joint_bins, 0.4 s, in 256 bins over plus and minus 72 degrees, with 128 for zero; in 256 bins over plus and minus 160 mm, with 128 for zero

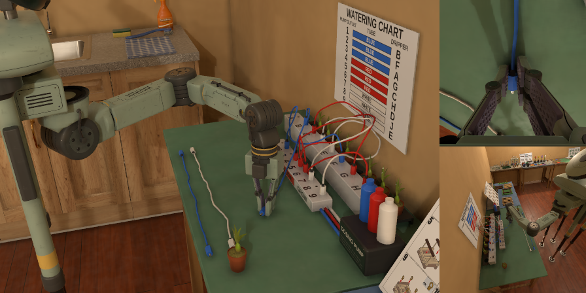R joints -23 94 87 106 -96 -91 56, 642 -252 18, -2 -2 -100, 65 -76 1, 11. Torso joints 602. Base. Camera 133 -1215 720, 34 83 -44, 91 -41 -6

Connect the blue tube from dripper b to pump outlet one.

125 139 125 142 141 126 125 0 128 128 128 128
